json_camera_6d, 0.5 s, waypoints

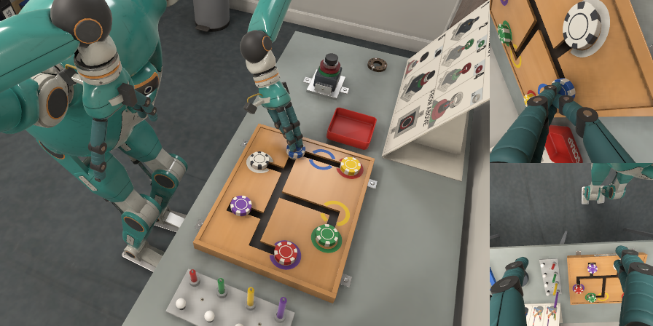R -206 -39 693, 0 62 78, 38 -72 57, 126, tips 0 -75 146, 12 74 147, -12 74 147. L 107 -59 993, 35 87 36, -49 -15 86, 0, tips 0 -23 139, 12 -24 157, -12 -23 157. Camera 764, 0 -62 -79
{"right": {"position": [-0.206, -0.039, 0.693], "rotation": [-0.923, -0.304, 0.235, 0.384, -0.724, 0.573], "gripper": 0.126, "thumb": [0.000, -0.075, 0.146], "index": [0.012, 0.074, 0.147], "middle": [-0.012, 0.074, 0.147]}, "left": {"position": [0.107, -0.059, 0.993], "rotation": [-0.796, 0.475, -0.374, -0.493, -0.153, 0.856], "gripper": 0.000, "thumb": [0.000, -0.023, 0.139], "index": [0.012, -0.024, 0.157], "middle": [-0.012, -0.023, 0.157]}}

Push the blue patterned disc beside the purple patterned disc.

{"right": {"position": [-0.206, -0.038, 0.693], "rotation": [-0.923, -0.304, 0.235, 0.384, -0.724, 0.573], "gripper": 0.126, "thumb": [0.000, -0.075, 0.146], "index": [0.012, 0.074, 0.147], "middle": [-0.012, 0.074, 0.147]}, "left": {"position": [0.080, -0.006, 0.955], "rotation": [-0.797, 0.475, -0.374, -0.495, -0.158, 0.854], "gripper": 0.000, "thumb": [0.000, -0.033, 0.131], "index": [0.012, -0.019, 0.155], "middle": [-0.012, -0.011, 0.154]}}
